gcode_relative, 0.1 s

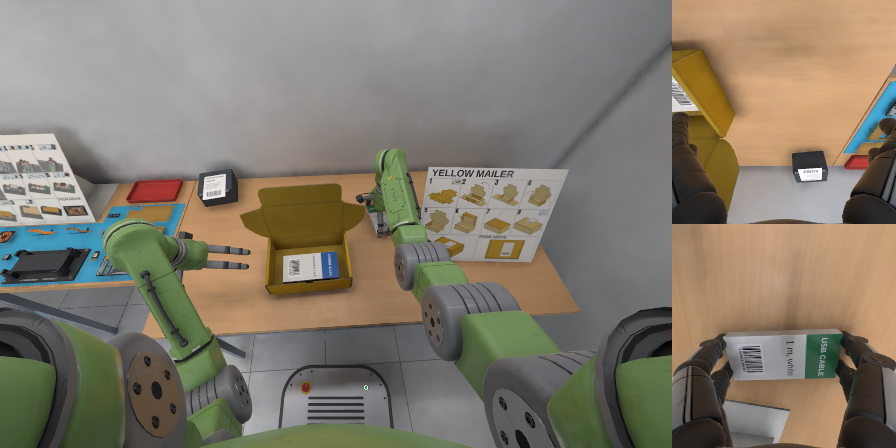R 638 -152 14, 0 0 -100, 97 23 0, 118, tips 19 -68 147, 18 66 147, -18 66 147, -18 -67 147. L 409 338 137, 36 0 -93, 0 100 0, 126, tips 19 101 127, 18 -101 129, -18 -103 128, -18 103 128. Base. Head 0 55. Camera 105 1 741, 57 0 -82, 0 -100 0

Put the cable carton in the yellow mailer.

T1 G91 G1 X0.2 Y0.3 Z15.9 A0.0 B0.0 C0.0 S103.1
